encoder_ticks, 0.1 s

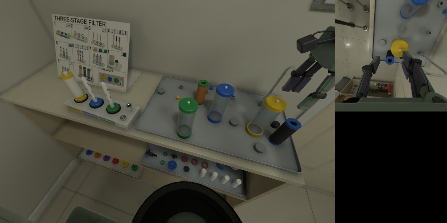R joints 84 112 -63 97 -62 112 -76, 602 -218 1074, 0 1 -100, 99 17 1, 56. Torso joints 600. Base. Head 18 49. Camera 230 24 1327, 62 20 -75, 31 -95 0
3008,3323,1336,3154,1340,3318,1183,56,600,0,0,2048,2252,2605

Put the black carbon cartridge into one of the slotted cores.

3032,3305,1293,3140,1299,3298,1131,56,600,0,0,2048,2252,2604
